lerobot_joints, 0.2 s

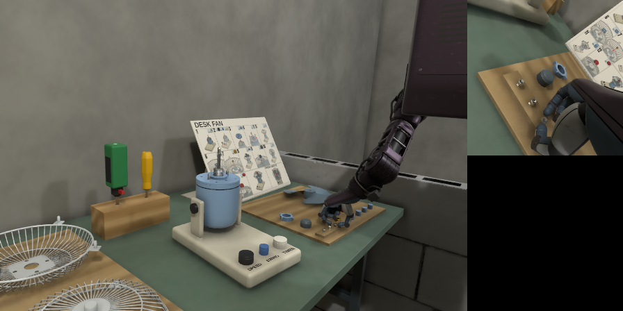R joints 46 56 -118 122 -17 -62 98, 297 -170 14, 2 -7 -100, 97 25 0, 6, tips 14 26 91, 15 53 92, 5 36 62, -8 34 55, -18 33 50. Torso joints 741. Base. Camera -21 635 363, 64 -74 -20, -75 -66 4
{"j1.pos": 46.2, "j2.pos": 56.3, "j3.pos": -117.7, "j4.pos": 121.8, "j5.pos": -17.3, "j6.pos": -61.6, "j7.pos": 98.3, "grip.pos": 7, "thumb_x.pos": 14.4, "thumb_y.pos": 26.0, "thumb_z.pos": 90.7, "index_x.pos": 14.7, "index_y.pos": 52.9, "index_z.pos": 91.9, "middle_x.pos": 4.9, "middle_y.pos": 36.1, "middle_z.pos": 62.2, "ring_x.pos": -8.2, "ring_y.pos": 33.5, "ring_z.pos": 55.2, "little_x.pos": -18.0, "little_y.pos": 33.0, "little_z.pos": 49.6, "t1.pos": 740.9, "forward.pos": 0.0, "left.pos": 0.0, "turn_left.pos": 0.0}

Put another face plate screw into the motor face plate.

{"j1.pos": 46.2, "j2.pos": 56.2, "j3.pos": -117.7, "j4.pos": 121.8, "j5.pos": -17.3, "j6.pos": -61.6, "j7.pos": 98.3, "grip.pos": 0, "thumb_x.pos": 14.4, "thumb_y.pos": 30.9, "thumb_z.pos": 90.7, "index_x.pos": 15.7, "index_y.pos": 48.0, "index_z.pos": 91.8, "middle_x.pos": 4.9, "middle_y.pos": 36.2, "middle_z.pos": 62.5, "ring_x.pos": -8.2, "ring_y.pos": 33.5, "ring_z.pos": 55.3, "little_x.pos": -17.9, "little_y.pos": 33.0, "little_z.pos": 49.7, "t1.pos": 740.8, "forward.pos": -0.1, "left.pos": 0.0, "turn_left.pos": 0.0}
